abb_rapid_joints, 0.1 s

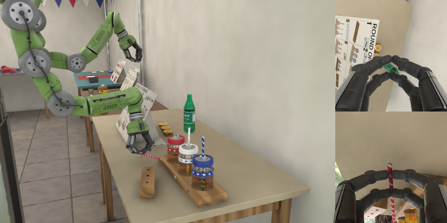R joints -13 9 4 80 121 117 139, 490 -196 47, 4 -35 -94, 97 22 -4, 2, tips 18 -10 130, 18 8 130, -18 6 130, -18 -6 129. L joints 11 3 62 75 124 140 -52, 602 308 416, 51 13 -85, 83 21 52, 0, tips 18 7 146, 18 -6 146, -18 -9 146, -18 4 146. Torso joints 837. Base. Camera 223 -1343 543, 31 92 -25, 95 -32 -1
T_ROB_R: MoveAbsJ [-12.5,9.1,4.0,80.3,120.5,116.8,138.6], vmax, fine, tool0;
T_ROB_R: g_MoveTo 1.7;
T_ROB_R: Set_thumb [18.5,-9.6,130.2];
T_ROB_R: Set_index [18.4,8.1,130.1];
T_ROB_R: Set_middle [-18.4,5.9,129.7];
T_ROB_R: Set_ring [-18.4,-6.4,129.5];
T_ROB_L: MoveAbsJ [11.2,3.2,62.4,75.0,124.3,140.0,-52.2], vmax, fine, tool0;
T_ROB_L: g_MoveTo 0.0;
T_ROB_L: Set_thumb [18.2,7.2,146.1];
T_ROB_L: Set_index [18.4,-5.8,146.2];
T_ROB_L: Set_middle [-18.4,-8.6,146.1];
T_ROB_L: Set_ring [-18.4,4.4,145.7];
Set_torso [836.6];
Set_base [0.0,0.0,0.0];

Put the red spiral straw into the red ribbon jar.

T_ROB_R: MoveAbsJ [-14.9,6.6,9.0,83.2,108.8,126.6,120.2], vmax, fine, tool0;
T_ROB_R: g_MoveTo 0.0;
T_ROB_R: Set_thumb [18.5,-6.4,128.3];
T_ROB_R: Set_index [18.4,2.3,127.2];
T_ROB_R: Set_middle [-18.4,1.7,127.8];
T_ROB_R: Set_ring [-18.4,-3.1,127.7];
T_ROB_L: Set_thumb [18.2,4.9,145.1];
T_ROB_L: Set_index [18.4,-2.6,144.1];
T_ROB_L: Set_middle [-18.4,-5.2,145.0];
T_ROB_L: Set_ring [-18.4,1.6,144.1];
